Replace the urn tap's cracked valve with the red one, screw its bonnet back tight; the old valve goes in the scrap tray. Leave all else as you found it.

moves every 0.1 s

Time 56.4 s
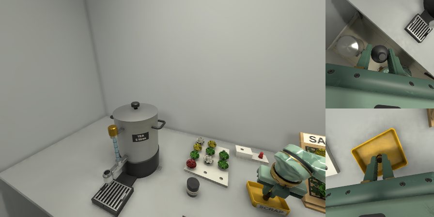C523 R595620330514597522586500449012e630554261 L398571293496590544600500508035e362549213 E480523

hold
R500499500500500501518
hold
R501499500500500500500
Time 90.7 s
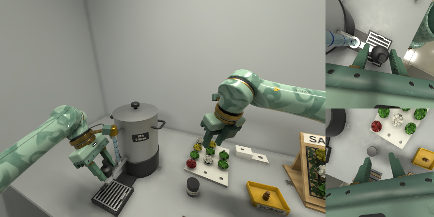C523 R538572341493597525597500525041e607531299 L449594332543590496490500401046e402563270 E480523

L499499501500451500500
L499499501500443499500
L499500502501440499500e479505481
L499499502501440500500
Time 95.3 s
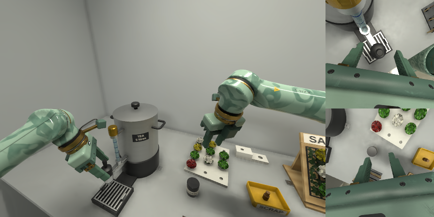C523 R538572341493597525597500525041e608531299 L448589332540590518540500408071e391563263 E480523

L487465471500500500514
L476469465
L466473467499500500511e472488472
L455479477
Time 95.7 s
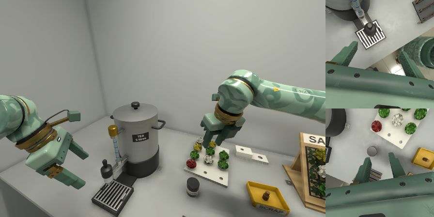C523 R538572341493597525597500525041e608531299 L436575318540590518541501409096e381556254 E480523

L448483486499500500509
L446486490
L448487492500500500505
L458489493
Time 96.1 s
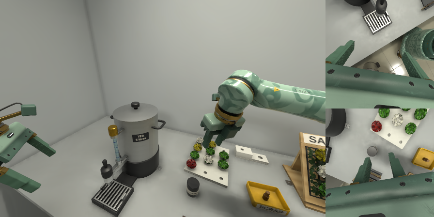C523 R538572341493597525597500525041e608531299 L417570315540590518541500409110e373552243 E480523

L470492495
L484495497
hold
hold
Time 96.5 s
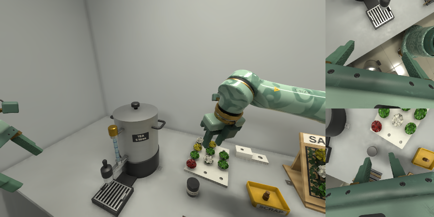C523 R538572341493597525597500525041e608531299 L409568314540590518541500409110e371551241 E480523

hold
hold
hold
hold
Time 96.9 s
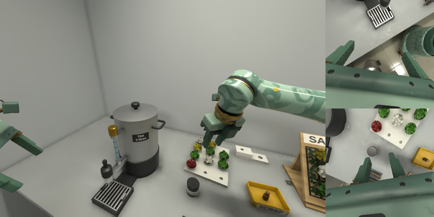C523 R538572341493597525597500525041e608531299 L409568314540590518541500409110e371550241 E480523

hold
hold
hold
hold
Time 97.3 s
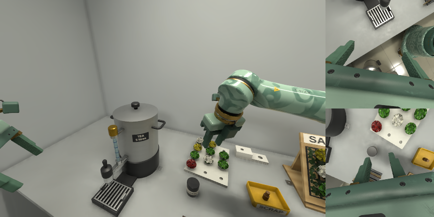C523 R538572341493597525597500525041e608531299 L409568314540590518541500409110e371550241 E480523

done
